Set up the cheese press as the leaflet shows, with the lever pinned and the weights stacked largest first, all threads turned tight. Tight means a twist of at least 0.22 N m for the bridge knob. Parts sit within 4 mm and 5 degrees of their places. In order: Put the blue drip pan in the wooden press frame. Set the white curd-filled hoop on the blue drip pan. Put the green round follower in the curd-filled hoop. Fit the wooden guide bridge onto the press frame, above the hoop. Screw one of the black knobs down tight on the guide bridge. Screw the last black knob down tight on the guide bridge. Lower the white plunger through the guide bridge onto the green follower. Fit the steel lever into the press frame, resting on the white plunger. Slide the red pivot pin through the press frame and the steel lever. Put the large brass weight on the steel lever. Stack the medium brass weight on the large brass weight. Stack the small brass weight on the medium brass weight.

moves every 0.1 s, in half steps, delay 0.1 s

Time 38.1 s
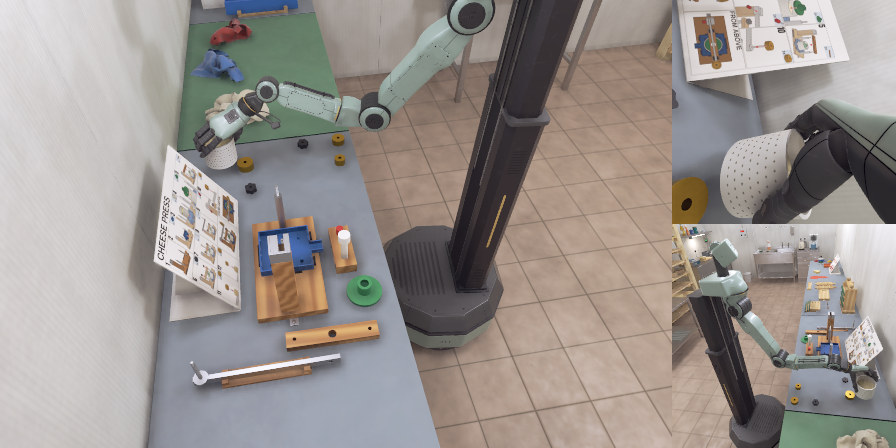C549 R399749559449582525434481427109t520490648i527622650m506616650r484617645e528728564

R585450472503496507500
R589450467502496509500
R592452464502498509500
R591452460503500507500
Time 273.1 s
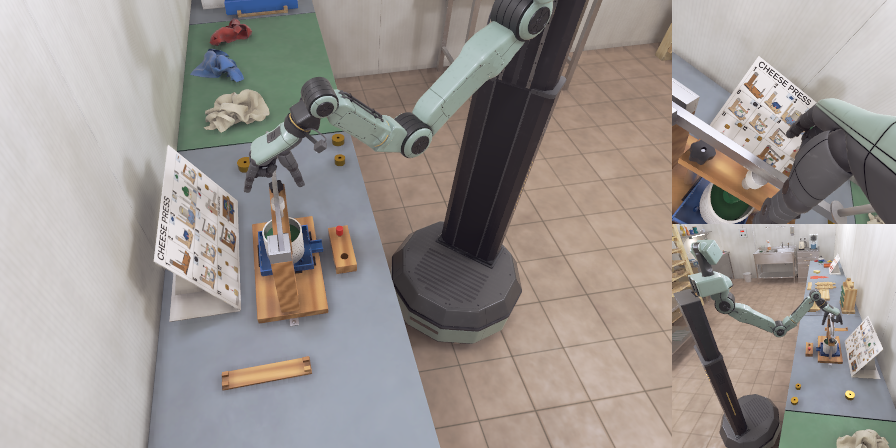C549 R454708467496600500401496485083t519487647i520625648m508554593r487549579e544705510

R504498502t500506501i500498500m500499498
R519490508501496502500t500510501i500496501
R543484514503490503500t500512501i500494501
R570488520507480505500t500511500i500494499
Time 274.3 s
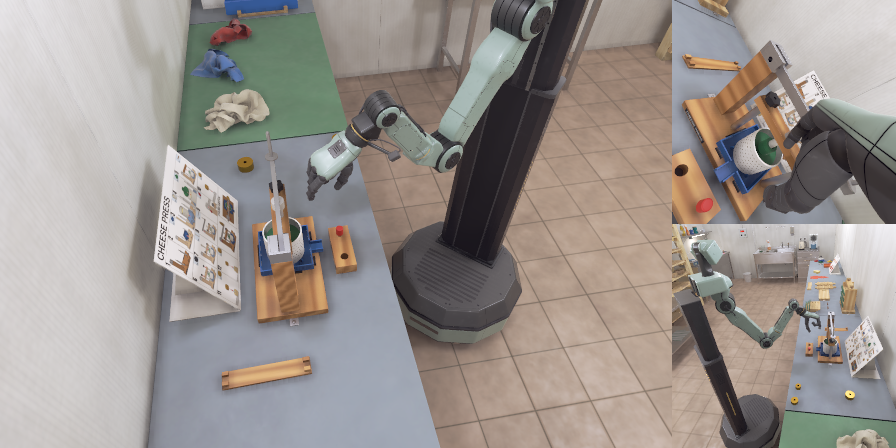C549 R490726474476595519420492440034t519521649i519597650m508552590r487549579e577733523

R542600497523476512500t500502500i500489500
R534604498524478511500t500502500i500495500
R525600503523480510500t500499500
R514580504516484507500t501507499i501492499m500500499r500500499
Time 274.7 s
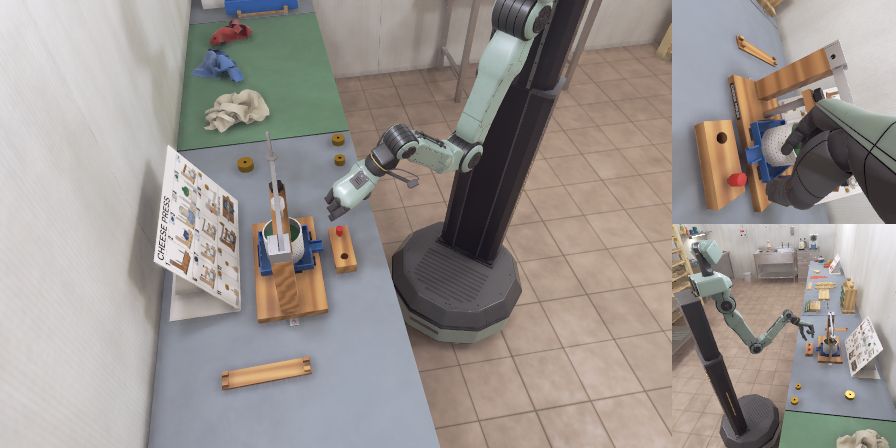C549 R498747474463588530433497426024t519526649i519587650m508552590r487549579e593740533

R501552504509490505500t500501500i500497500m500501500r500500501
R498524504t500503499i500496499r500500501
Rt500499500i500502500m500500501
hold
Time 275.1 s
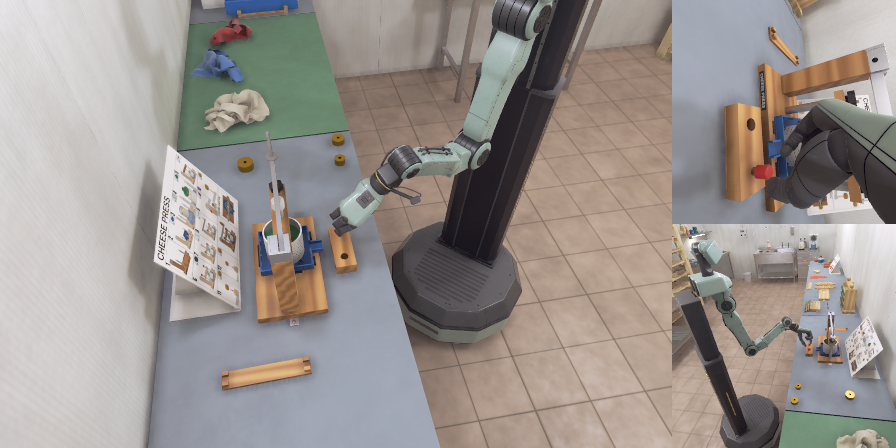C549 R498757476458585533438500422019t520529648i520582650m508553589r487549580e596741535

hold
R495512504
R491526508
R489532509
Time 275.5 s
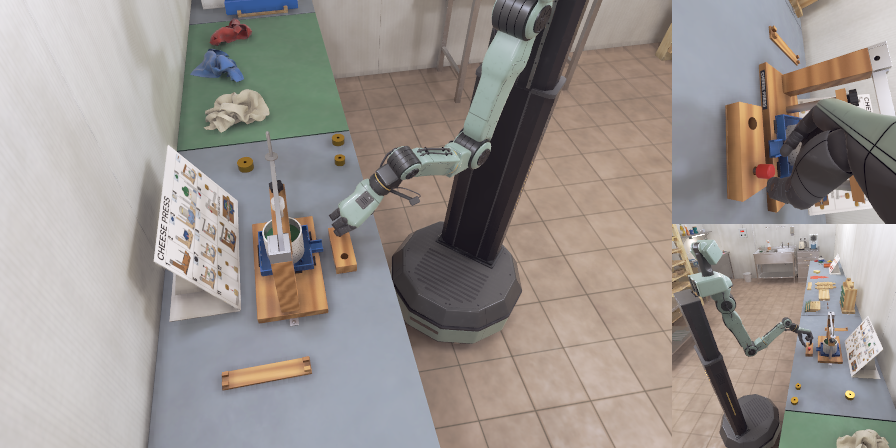C549 R497760476459585533438500422020t520529648i520584650m508552590r487549580e597741536

R489532509
R491524508
R494516505
hold
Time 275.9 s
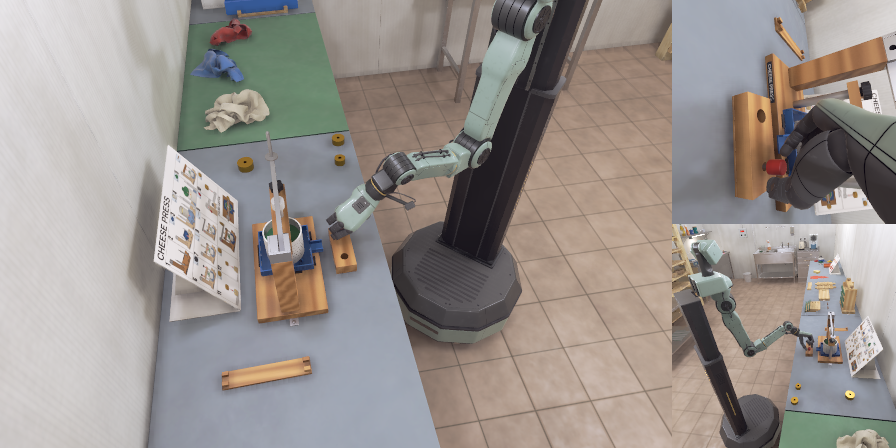C549 R495765478459585533438500422020t520529648i520584650m508552590r487549580e597741537

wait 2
Rt500503500i500498500
R500502500t500504500i500496500
hold
Rt500503500i500496500
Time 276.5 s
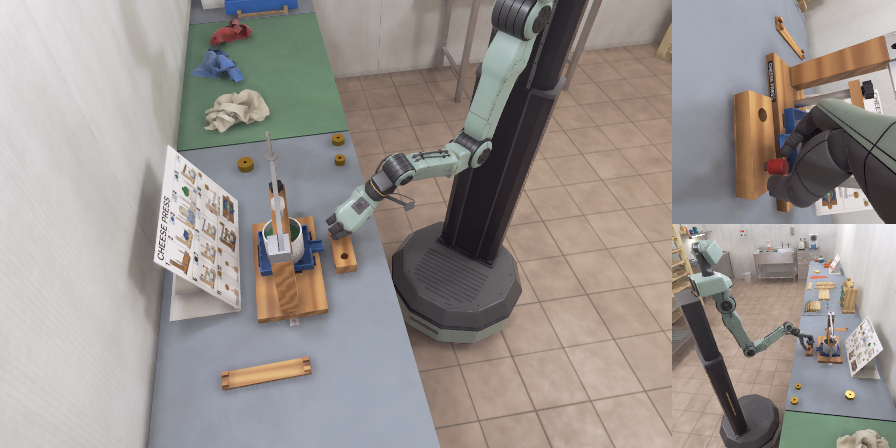C549 R495766478459585533438500422014t520533648i520580650m508552590r487549580e597741538

Rt500503500i500496500
Rt500503500i501496500
Rt500503500i501496500
Rt499503500i500496500
Rt500503500i500496500
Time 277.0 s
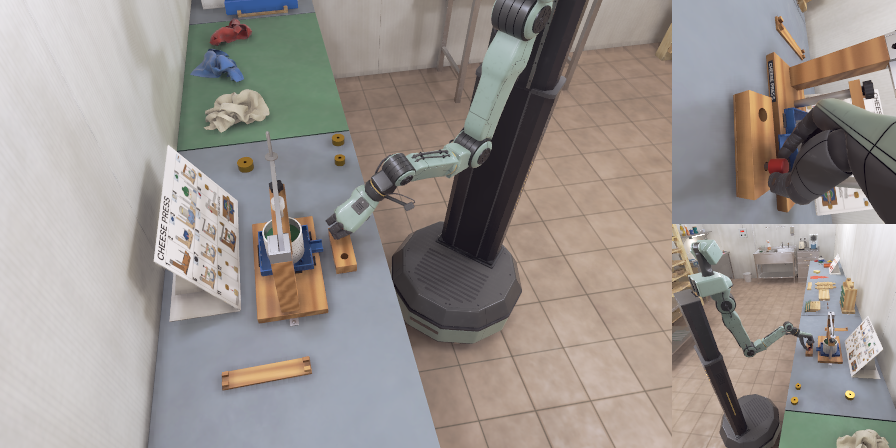C549 R495766478458585533438500422009t520536648i521576650m508552590r487549580e597741538

Rt500499500i499500500
Rt501505499i501495499m500500498r500500499
Rt501511497i502489497m500499496r500500496
Rt501515496i502486495
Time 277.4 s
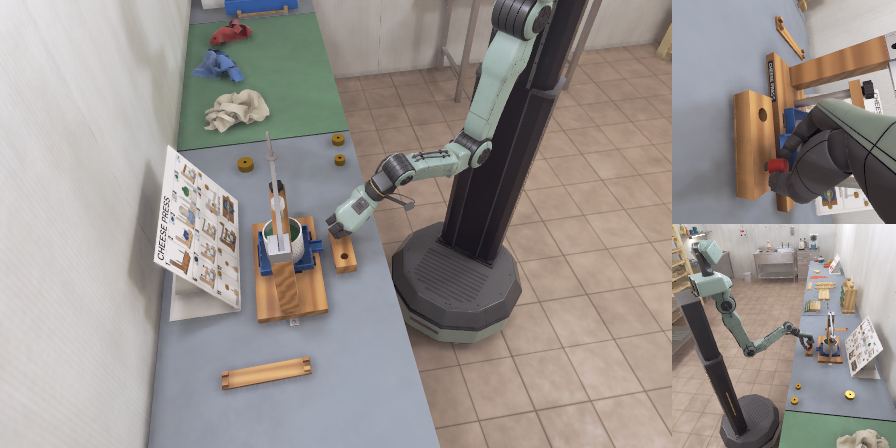C549 R495766478458585533438500422007t520537648i521574650m508552589r487549579e597741538

Rm500500496r500500496
R500494500t501515496i502486496m500500496r500500497
R500484500m500500496r500500497
R500476500m500500496r500500497
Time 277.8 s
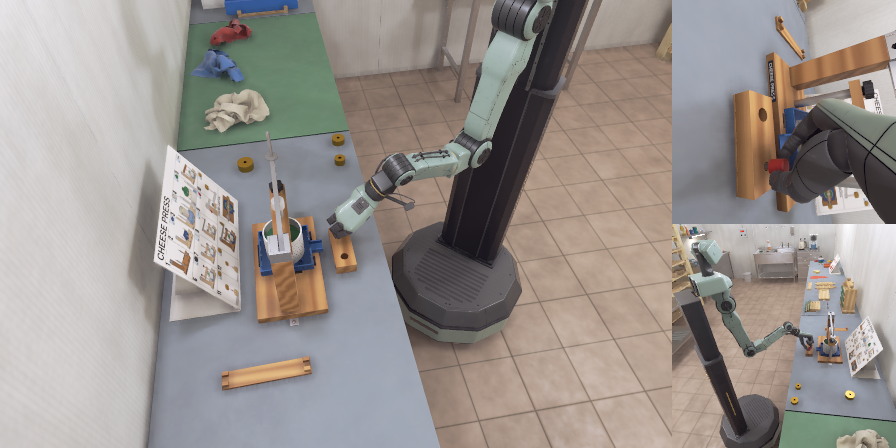C549 R495765478458585533438500422005t519538648i521573650m508552583r487549574e597741537

R500474500t502514496m500500496r500501497
R500472500
R500472500m500500497r500501497
R500470500
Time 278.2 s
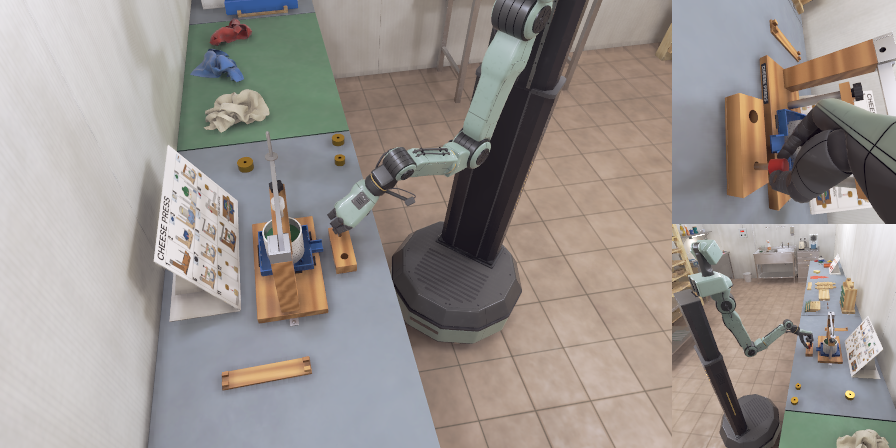C549 R495759478458585533438500422005t519538648i521573650m508552579r487550571e595741536

R500470500m500501498r500501498
R500476500
Rm500502499r500502499
R500498500
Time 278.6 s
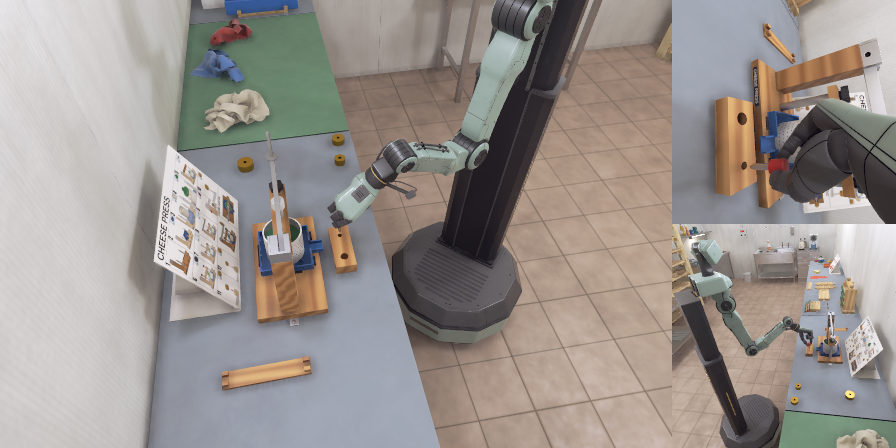C549 R495753478458585533438500422006t519538648i521573650m508553577r487551568e594740535

hold
hold
R500496497496506501500
R501494494488512502500
R503488487481518505500
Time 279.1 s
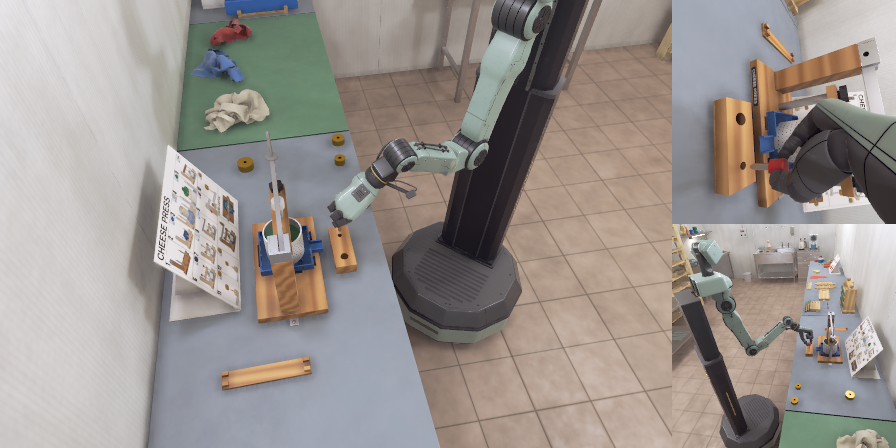C549 R495753477459585532435498424006t519538648i521573650m508554576r487552568e594740535

R505482481478522508500
R506478475475524507500
R504478473473526509500
R504478473473526509500
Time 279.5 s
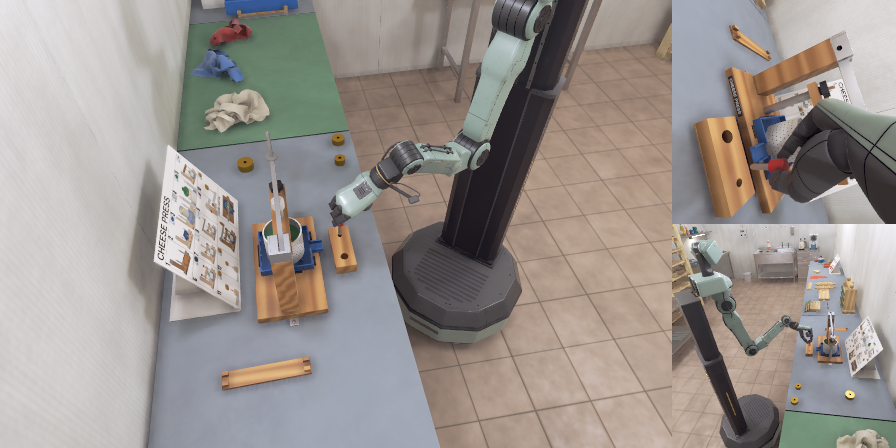C549 R496749473460589524424482438006t519538648i521573650m508554576r487552568e596740534

R506478475473524509500
R506478475473524509500
R506478475473526509500
R506478475473526509500
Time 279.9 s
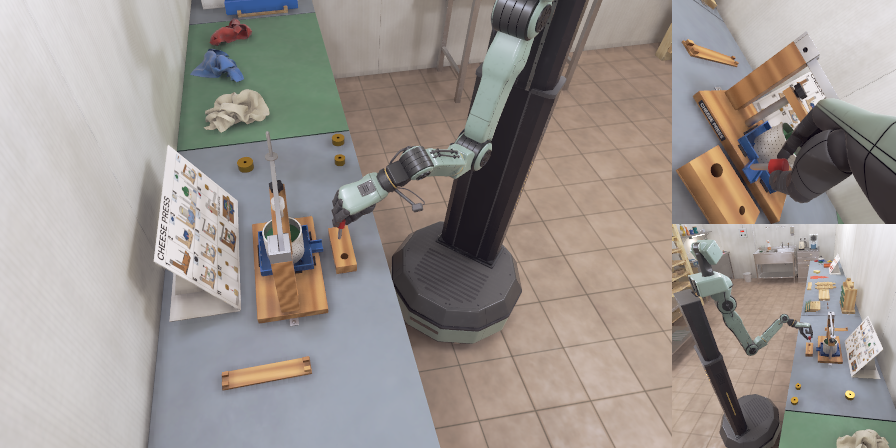C549 R497744467458590513415466459006t519538648i521573650m508554576r487552568e597740533

R504480473473526509500
R504480473472526507500
R506480475474524506500
R504480476475524507500
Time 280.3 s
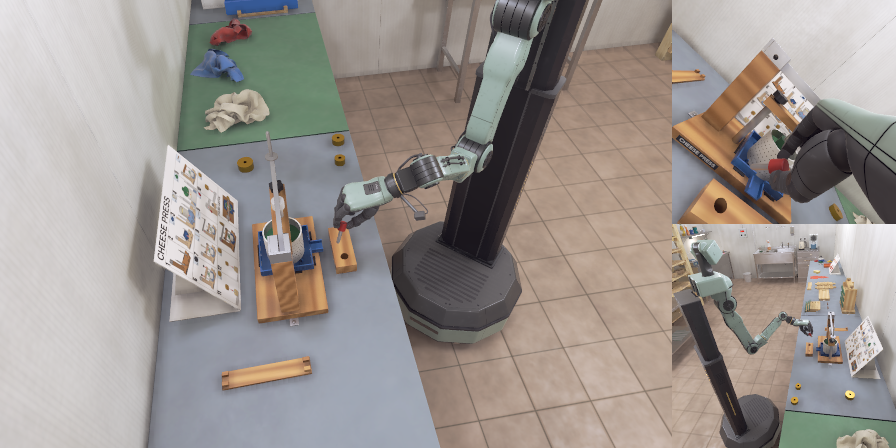C549 R498740460454589503412455485006t519538648i521573650m508554576r487552568e597740529

R504480476473526509500
R503480475473526509500
R503480475475526507500
R504482473474526506500
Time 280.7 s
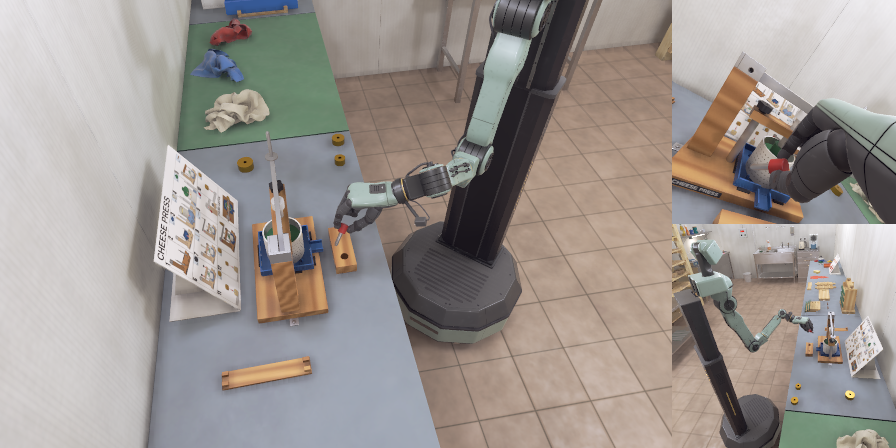C549 R499735454448585494415449515006t519538648i521573650m508554576r487552568e596738523

R503480475472526507500
R501482476473526509500
R503482475475524507500
R501482473475524507500
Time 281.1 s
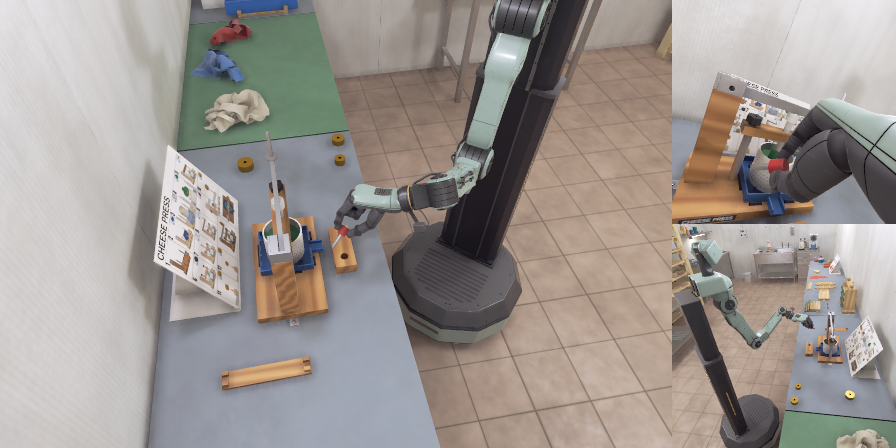C549 R499731449442581488422450538006t519538648i521573650m508554576r487552568e594736516

R500482474473526509500
R500480474472526507500
R499480473474526506500
R497482474475526507500
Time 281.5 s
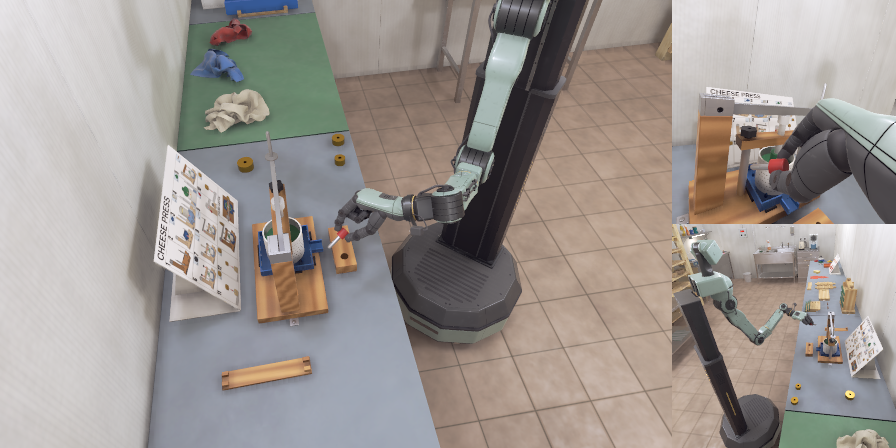C549 R499726443435574484435457562006t519538648i521573650m508554576r487552568e592731507

R496482473475526507500
R494482474474524506500
R493482472472524507500
R489482473473526509500
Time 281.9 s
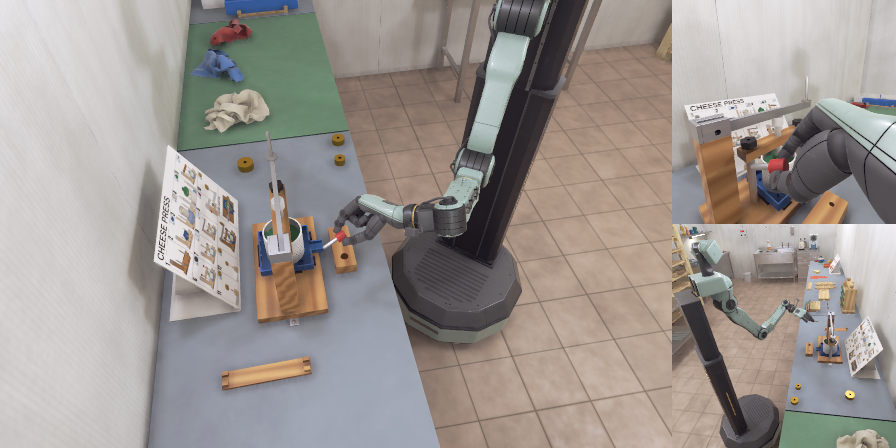C549 R497722437428567483451468581006t519538648i521573650m508554576r487552568e588725496

R486482473475526507500
R480484472474524506500
R476486473472524507500
R470488478472526507500
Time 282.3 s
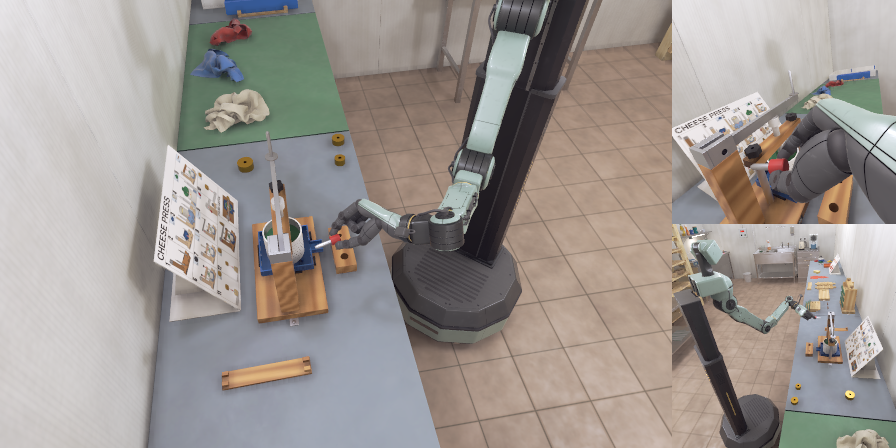C549 R493718431421559485470484594006t519538648i521573650m508554576r487552568e583715486

R465490479475524504500
R465494485483518504500
R470498491488510504500
R483500498493504501500
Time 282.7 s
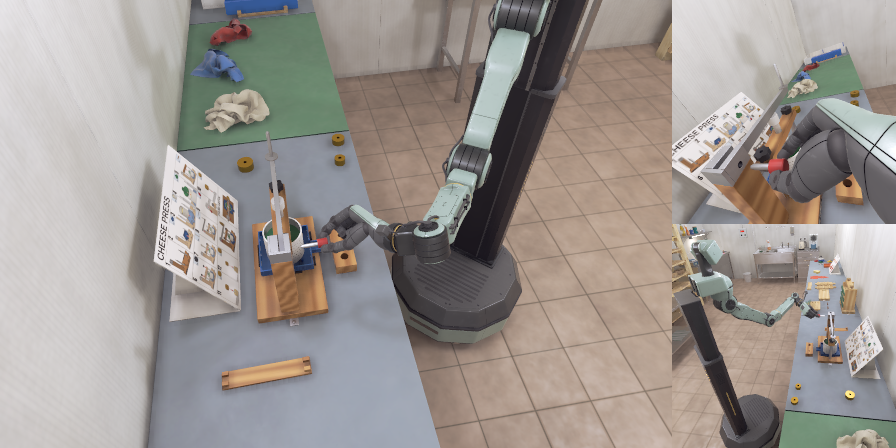C549 R486717427416554490486498599006t519538648i521573650m508554576r487552568e577705478

hold
hold
hold
hold
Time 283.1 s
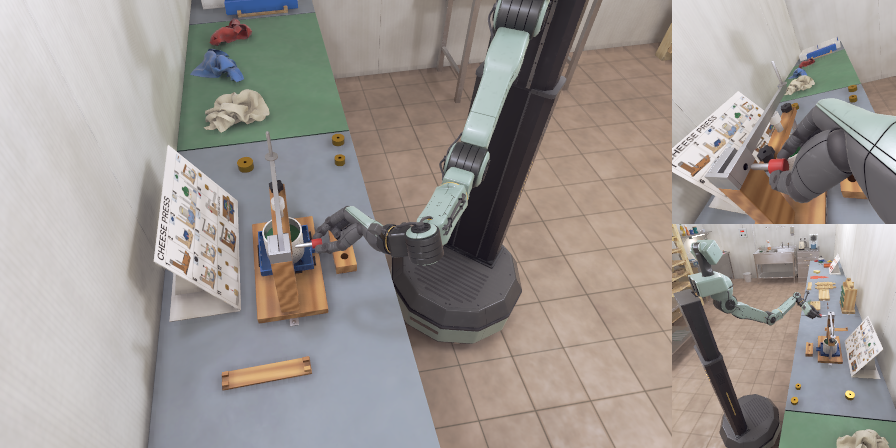C549 R485716427416553489487500599006t519538648i521573650m508554576r487552568e577705478

hold
R497498500
R493498498500500503500
R490500498500502503500
R489500496
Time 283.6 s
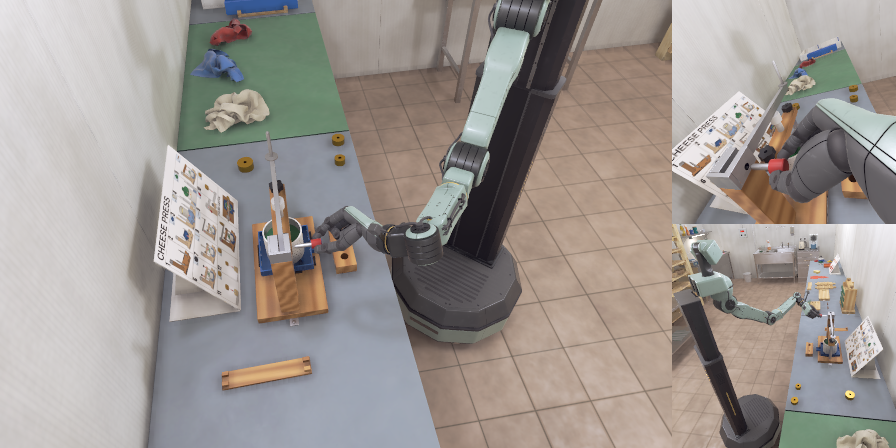C549 R484716427416553489487500599006t519538648i521573650m508554576r487552568e576704478

R487500497
R489500499
R489498499
R489498499
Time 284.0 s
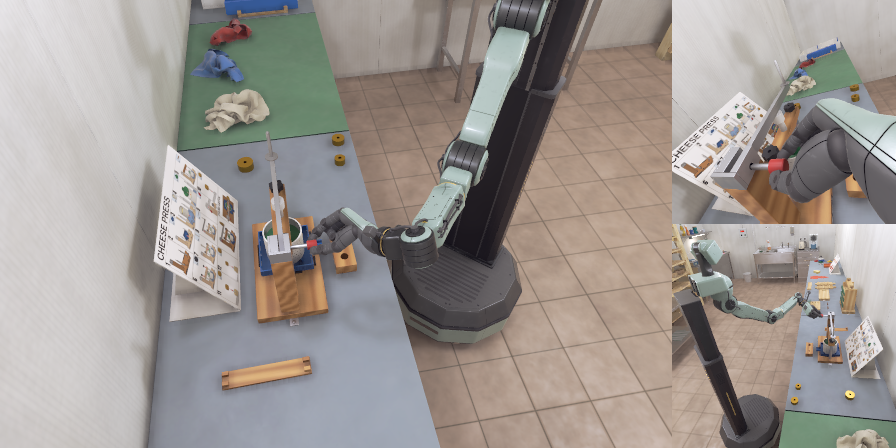C549 R481717426415552490488500599006t519538648i521573650m508554576r487552568e574702477

R489500499
R490500498
R490500498
R489500499
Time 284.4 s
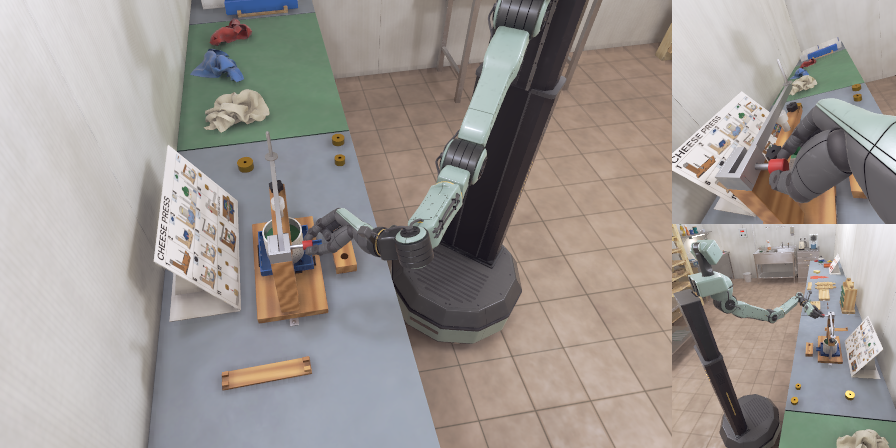C549 R478716426415552490488500599006t519538648i521573650m508554576r487552568e573700476

R489500499
R490498498
R490498498
R489500499
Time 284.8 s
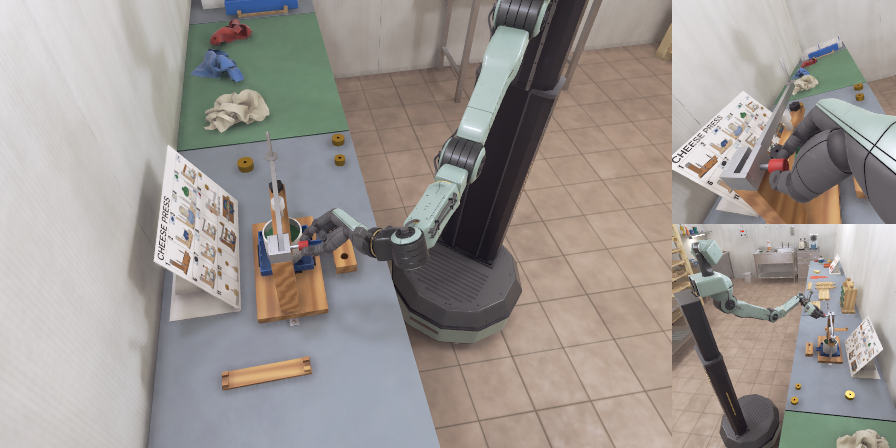C549 R476716425415552490488500599006t519538648i521573650m508554576r487552568e571698475

R489500499
R489500499
R490500498
R490500498
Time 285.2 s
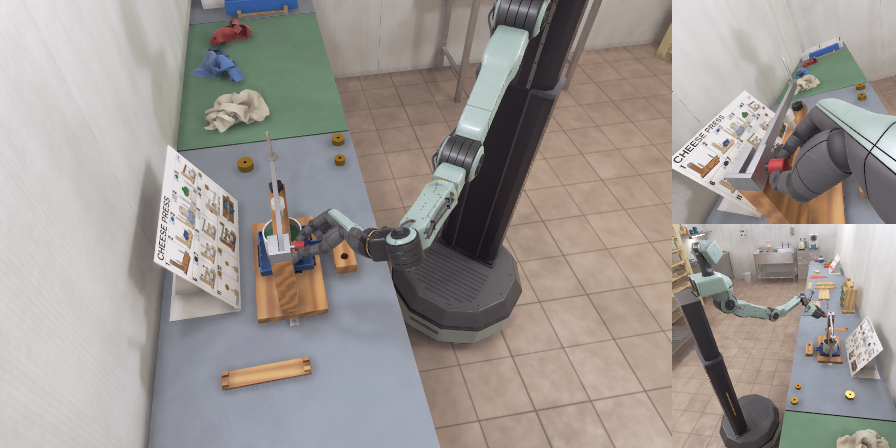C549 R474716425415552490488500599006t519538648i521573650m508554576r487552568e570696475

R489498499
R490500498
hold
R497500500
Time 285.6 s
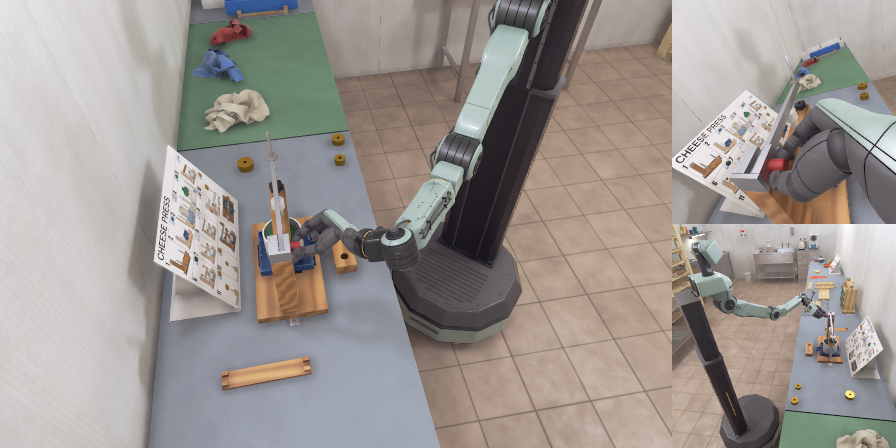C549 R472716425415552490488500599006t519538648i521573650m508554576r487552568e569694474

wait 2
Rt502509498i502490497
Rt500502499i500498499
Rt500499500i500501500
hold
Rt500499500
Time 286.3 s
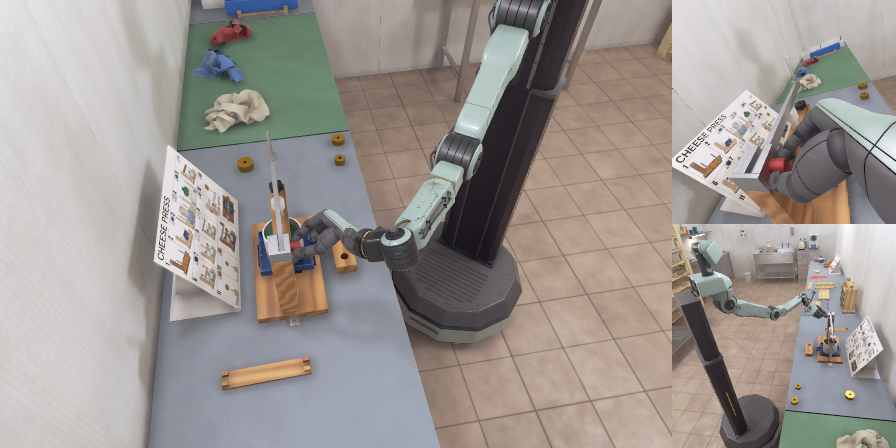C549 R472716424415552490488500599009t519537648i521575650m508554576r487552568e569694474

Rt500499500i500501500
Rt500496500i499503500
Rt501492500i499509499m500498504r500498504
Rt501492500i499507499m500499504r500497507
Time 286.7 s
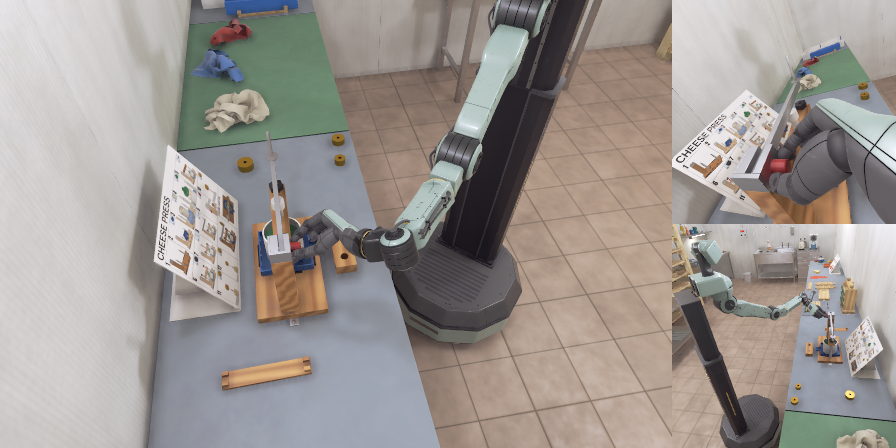C549 R471716425415552490488500599014t519533648i520579650m508553577r487551569e569694474

Rt501493501i499504500m500499508r500497508
R503498500m500499508r500499506
R511488501i500499500m500500503r500500505
R521480501t500502500i500499500m499500503r500500503
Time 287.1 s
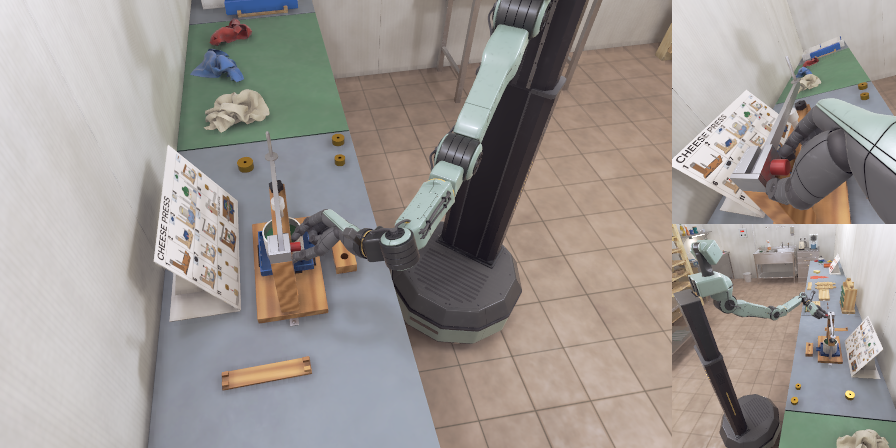C549 R472715425416553490488500599023t519526649i520584650m508552586r487549578e569695475

R525476503t500503500m499500503
R521478504t500503500m500500503
R511488501m500501502
R503498500
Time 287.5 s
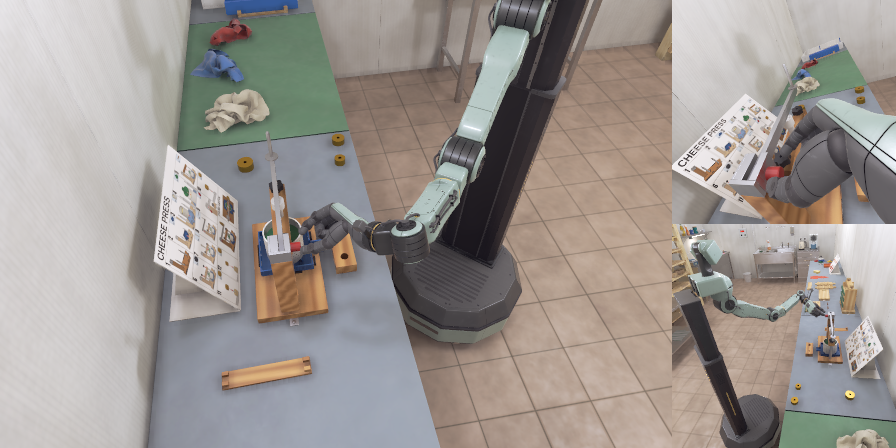C549 R477711425416553490488500599019t520529649i520583650m508552588r487549579e572698475

hold
Rm500500501
R502496506t500498500i500502500
R506486521499498496500t500494500i500505500
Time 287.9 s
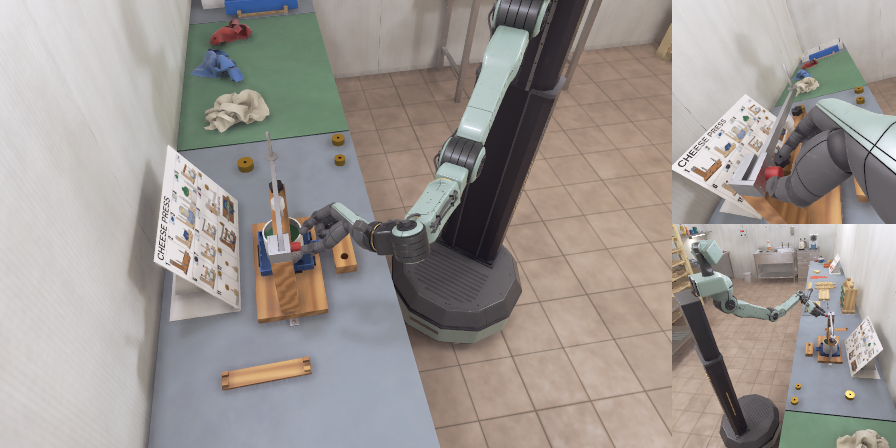C549 R477711425415552490488500599020t519529649i520584650m508552589r487549579e572698475

R509482539499496493500t500491500i500508500
R507482559499496493500t500490500i499510500
R505486570501496494500t500489500i499510500
R503492580501496494500t500490500i500509500
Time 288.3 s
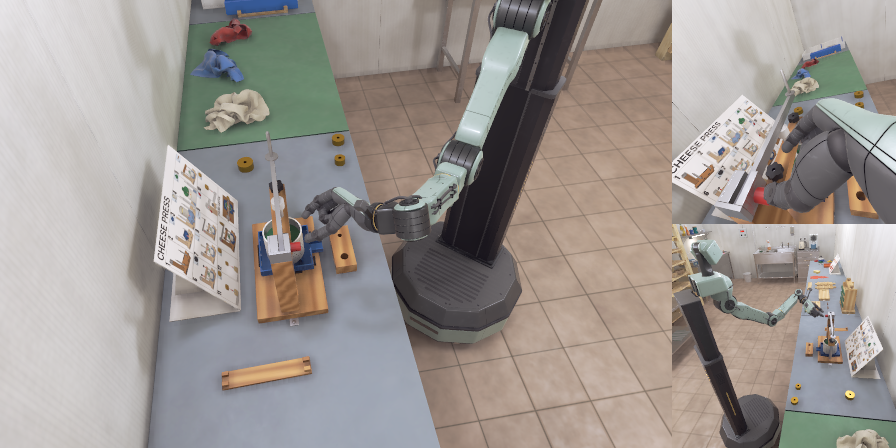C549 R479707439419558486484501599040t519515649i519597650m508552590r487549579e573708484

R496498593499496493500
R488506603501496492500
R483516603501494492500
R478522603501494492500
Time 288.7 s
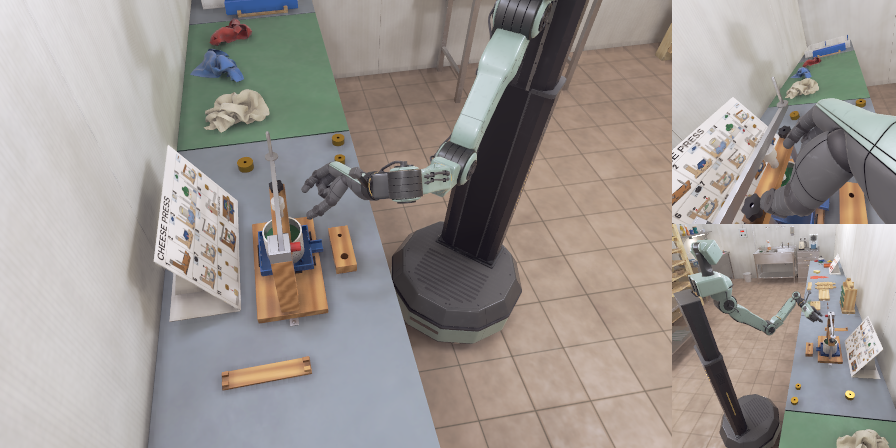C549 R476710461424563482479503598046t519511649i520601650m508552590r487549579e574720498

R474524601504494492500
R472528599504494492500
R470534596502496493500
R466536594502496493500
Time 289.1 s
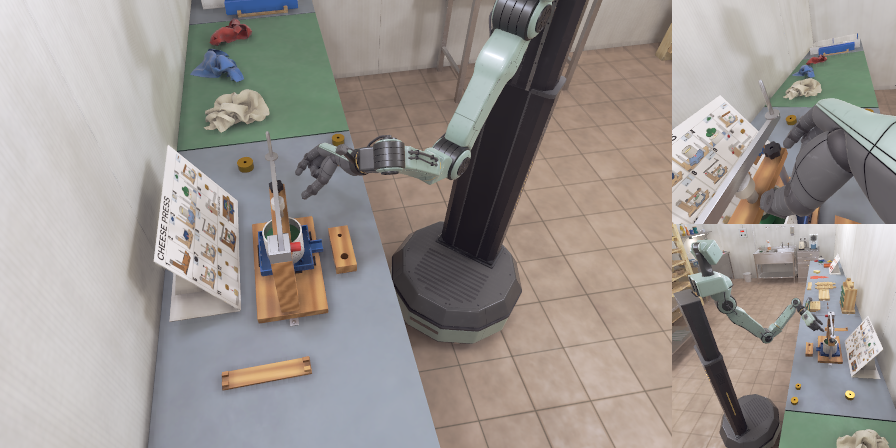C549 R471715480429567480475503597046t519511649i520601650m508552590r487549579e573727512

R463536594504494492500
R460538591504494492500
R459540590503494495500
R458542588503494495500
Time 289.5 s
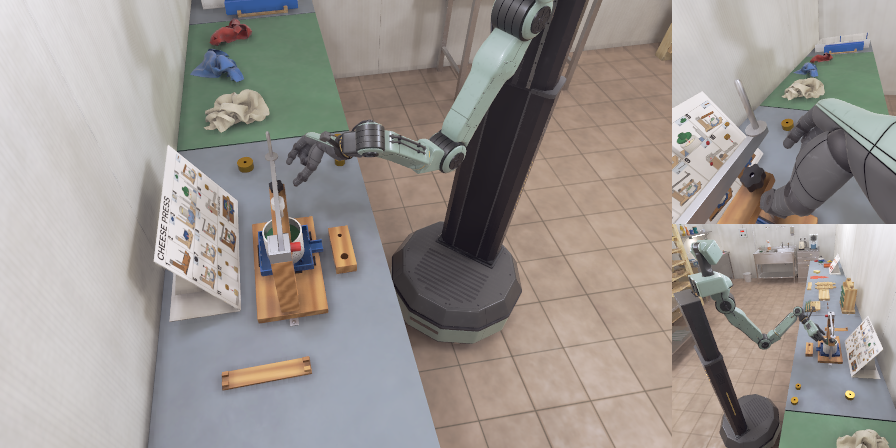C549 R462724501434572478470502595046t519511649i520601650m508552590r487549579e573732524

R457542586503494495500
R455544585505496493500
R454544583503496495500
R451546583503496495500
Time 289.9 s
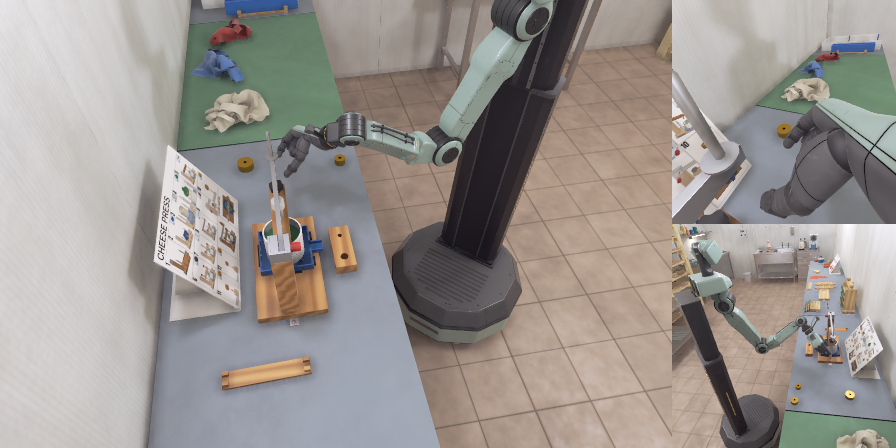C549 R452734519439575477466501594046t519511649i520601650m508552590r487549579e572733533

R450548581503496495500
R449548580503496497500
R448548578
R446548577502500499500
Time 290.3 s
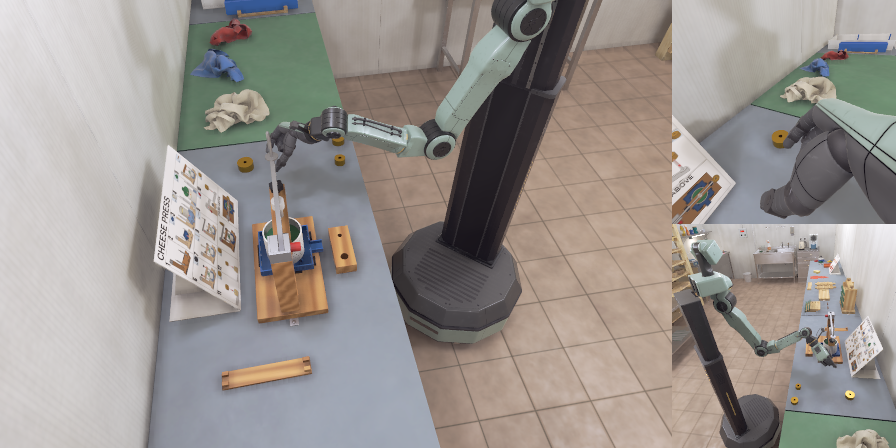C549 R441745537441578476463501593046t519511649i520601650m508552590r487549579e568732540

R443548576
R442550575
R443550572
R441550571
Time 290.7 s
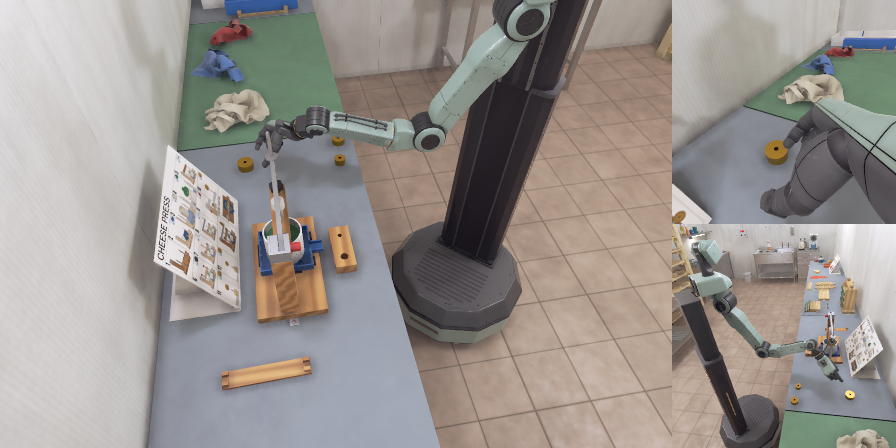C549 R429756554442578476463501593046t519511649i520601650m508552590r487549579e561729546

R440550569
R447546558
R462538536
R477526516
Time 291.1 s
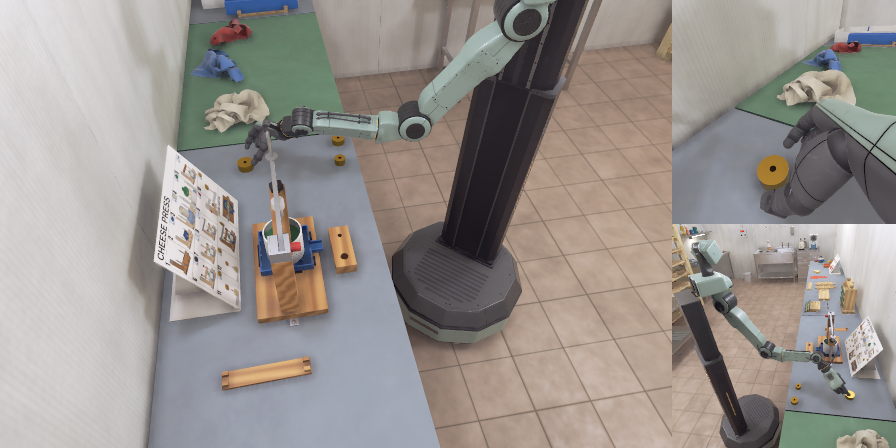C549 R417767567442578476463501593046t519511649i520601650m508552590r487549579e551723551

R490512503
hold
hold
hold
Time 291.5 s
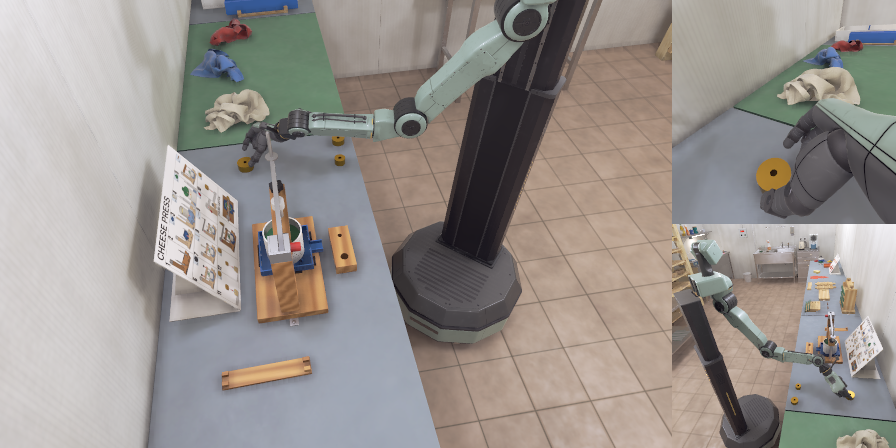C549 R416768567442578477463500593046t519511649i520601650m508552590r487549579e550722551

hold
hold
R500500497
hold
hold
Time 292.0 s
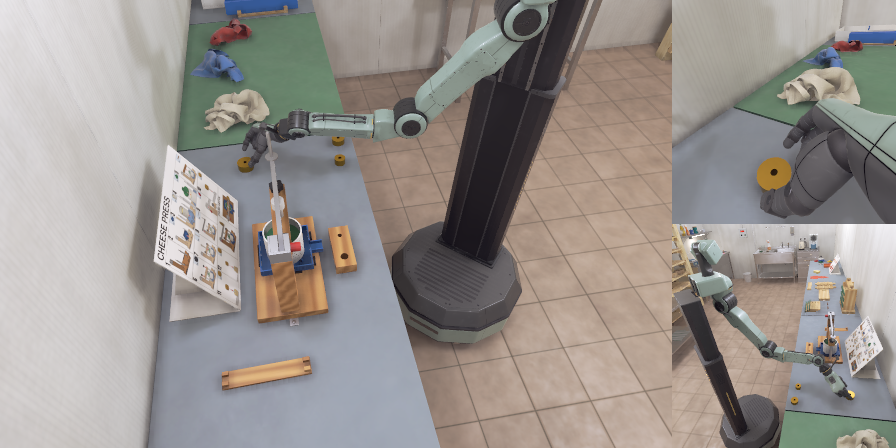C549 R416768567442578477463500593046t519511649i520601650m508552590r487549579e550722551

hold
R494512499
R490526498501500502500
R487532497
R486532496
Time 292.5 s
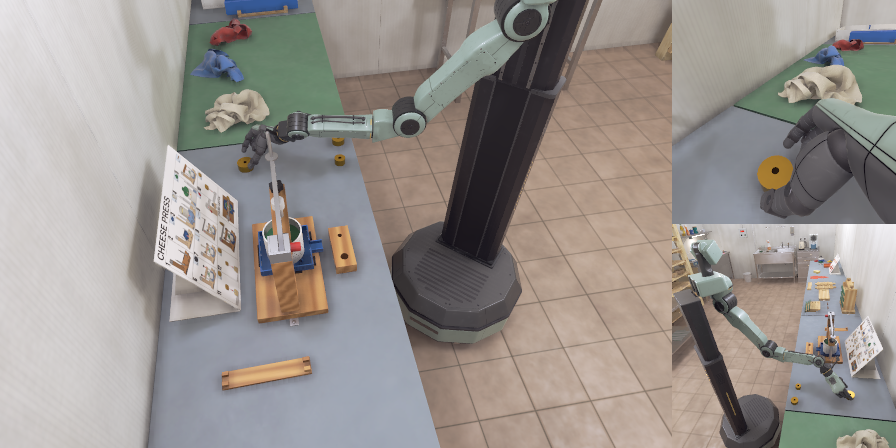C549 R415772566441578477463500593046t519511649i520601650m508552590r487549579e547720551

R489524496
R496516498
R499506498
R500502500
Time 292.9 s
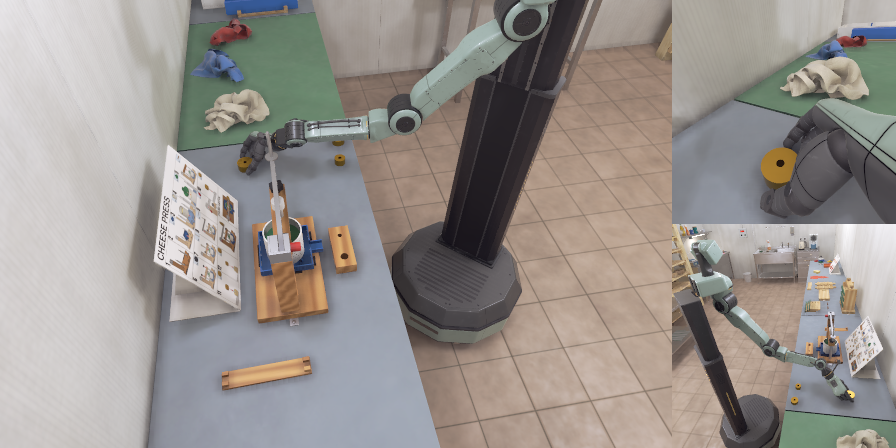C549 R413776566441578477463500593046t519511649i520601650m508552590r487549579e545718551

hold
hold
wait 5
R501500502t500504500i500497500
Rt500505500i500496500
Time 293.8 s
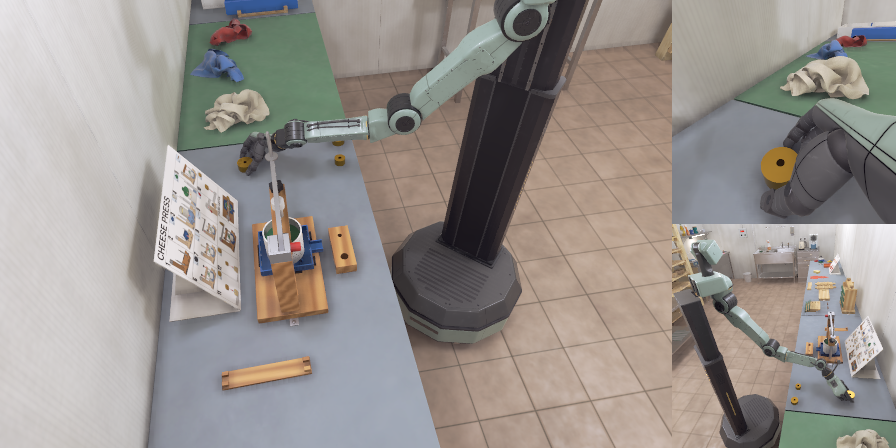C549 R413776566441578477463500593044t519513649i520599650m508552590r487549579e545718551

Ri500496500
Rt500504500i500495500
Rt500504500i500495500
Rt500504500i500495500
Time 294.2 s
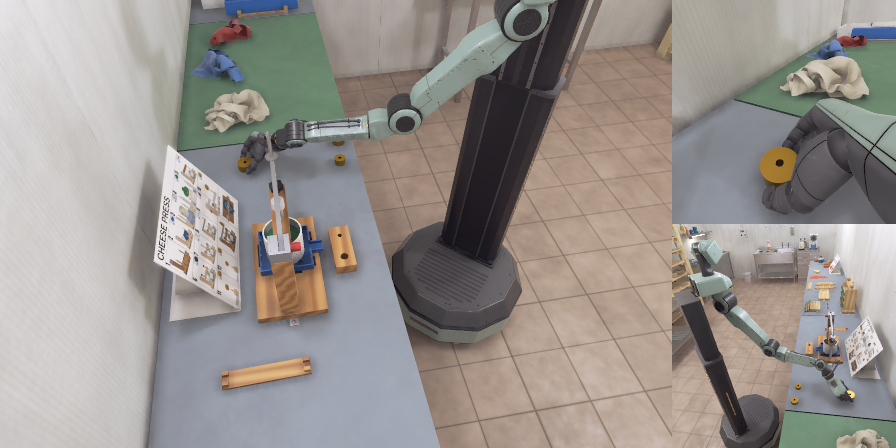C549 R413776566441578477463500593037t519517649i520594650m508552590r487549579e545718551

Rt500504500i500495500
Rt500504500i500495500
Rt500504500i500494500
Rt500504499i500495499
Rt501515497i501485497m500500497r500500498
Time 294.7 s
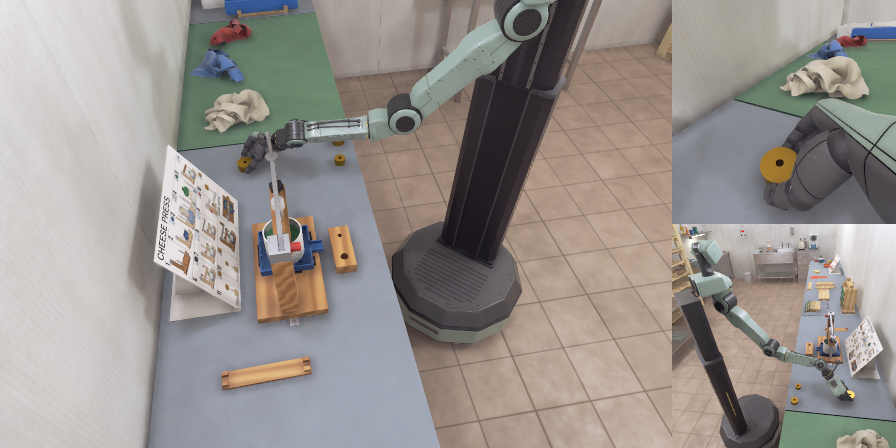C549 R413776566441578477463500593031t519521649i520589650m508552590r487549579e545718551

Rt502524495i503476494m500499496r500500496
R502492499t502527494i504474493m500500496
R502478499t502528494i504473493m500500496r500500497
R499464498m500500496r500500497
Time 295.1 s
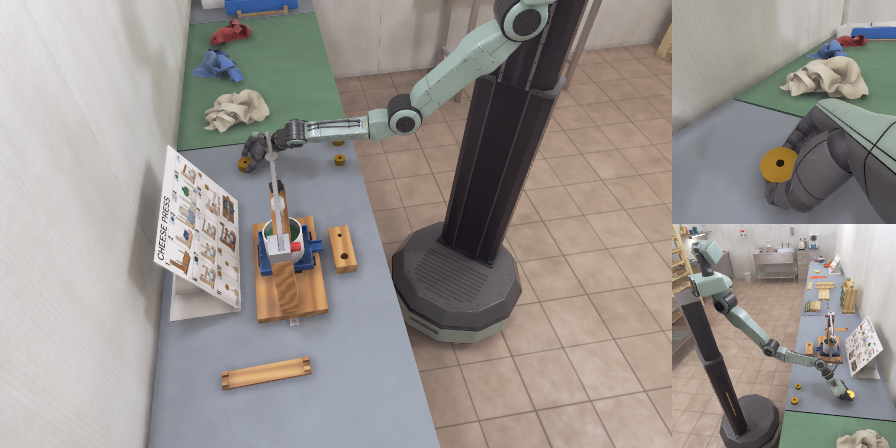C549 R413775566442578477463500593029t518522649i520587650m508552585r487549575e545718551

R498456501m500500496r500500497
R501464502m500500496r500501497
R501480502m500500496r500501497
hold
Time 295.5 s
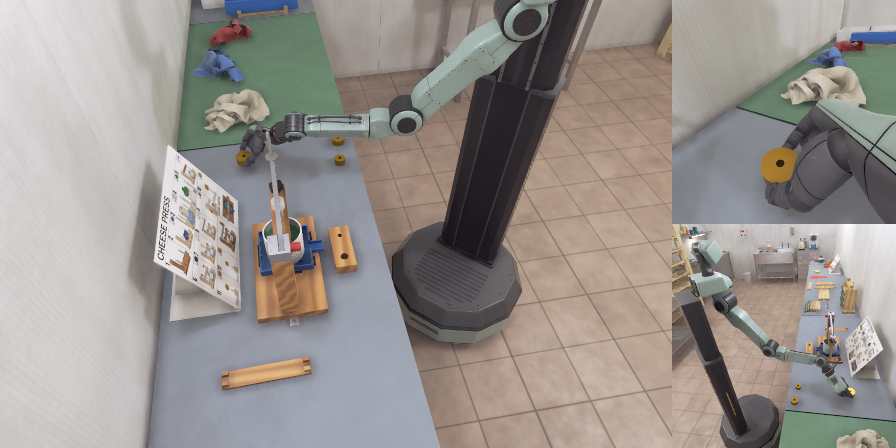C549 R413769566442578477463500593029t518522649i519587650m508552579r487550571e546719551

Rm500501497r500501497
hold
hold
Rt504528493m500501499r499501499
R502494499
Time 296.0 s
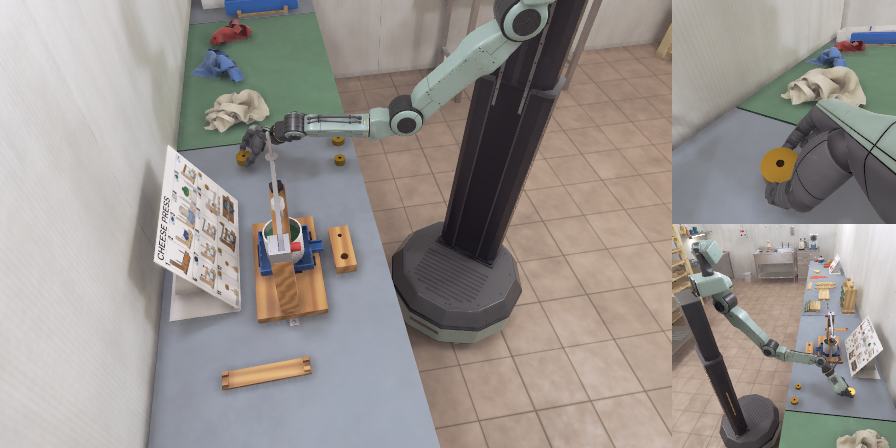C549 R412769566441578477463500593029t518522649i519587650m508553576r486551568e546719551

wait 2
R503496500
hold
R502494499
R504482489
